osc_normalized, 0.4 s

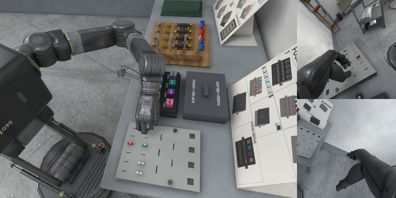R 396 -184 322, 0 0 -100, 100 0 0, 96, tips 15 -12 123, 21 106 124, 4 106 125, -13 107 122, -28 104 102. L 480 179 60, 2 -6 -100, -25 97 -7, 12, tips 15 -33 124, 24 -60 125, 6 -60 125, -10 -40 65, -22 -39 56. Base. Camera 663 -86 655, -30 51 -81, 90 43 -6

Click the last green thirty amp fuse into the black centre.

[0.000, -0.005, -0.001, 0.000, 0.000, 0.000, -1.00, 0.000, 0.000, 0.000, 0.000, 0.000, 0.000, 0.000, 0.000, 0.000, 0.000, 0.000, 0.000, 0.000, 0.000, 0.000, 0.105, -0.261, -0.126, 0.001, -0.005, 0.031, 0.75, 0.000, 0.000, 0.000, 0.000, 0.000, 0.000, 0.000, 0.000, 0.000, 0.001, 0.000, 0.006, 0.004, 0.000, 0.014, 0.000, 0.000, 0.000]
